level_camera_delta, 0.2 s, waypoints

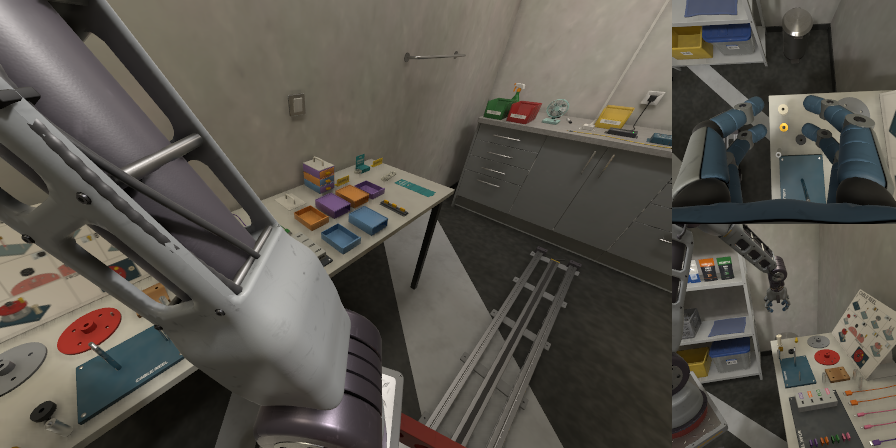R -604 354 95, -41 84 -36, -65 0 76, 43, tips 18 -29 147, 18 30 146, -18 30 146, -18 -30 147. Base. Head -73 36. Camera 611, 0 59 80, 100 0 0

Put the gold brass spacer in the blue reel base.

R501521500500500500501t500500500i500500500m500500500r500500500 B500500500
